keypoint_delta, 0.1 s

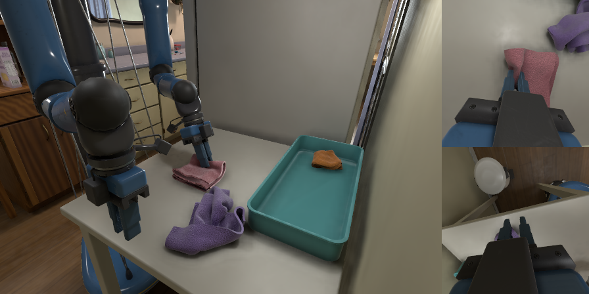R -167 326 326, 1 100 -5, -81 4 59, 20. L -43 386 658, 29 90 -32, -57 -11 -81, 10. Base. Camera 1218, 0 45 89, 100 0 0

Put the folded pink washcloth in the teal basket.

R500500500 L489465478510504514505500507 B500500500
